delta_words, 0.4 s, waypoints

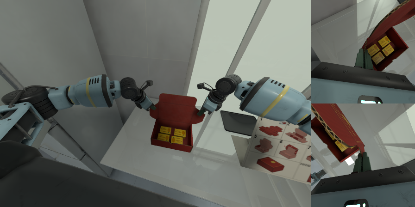R 243 407 397, -21 96 18, 56 -3 82, 2. L -12 405 442, 49 82 31, 50 3 -87, 2. Base. Head 14 40. Camera 595, 0 65 76, 100 0 0

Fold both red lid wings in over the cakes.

R left 12 down 4 near 17 tipaway 4 cw 26 tipleft 1 open 1 L right 6 down 2 near 16 tipaway 3 ccw 18 tipright 2 open 1 B500500500 E500500
